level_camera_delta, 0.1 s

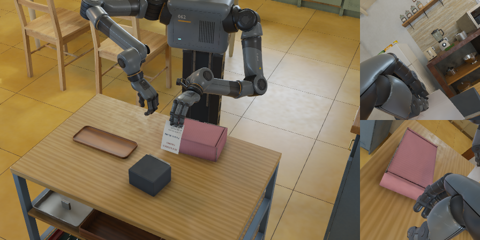R -117 1133 1586, -13 99 11, 80 17 -57, 25, tips 17 26 123, 25 67 124, 6 67 124, -14 68 121. L -2 1075 1408, -30 79 -53, 31 61 73, 0, tips 16 -40 123, 24 -52 124, 6 -54 124, -13 -49 120. Base. Camera 1278, 1 60 80, 100 -2 0

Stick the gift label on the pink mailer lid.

R500500500500500500500t500501500i500500500m500500500r500500500 L534500541499492503500t501488496i499508497m500504498r500500500 B500500500
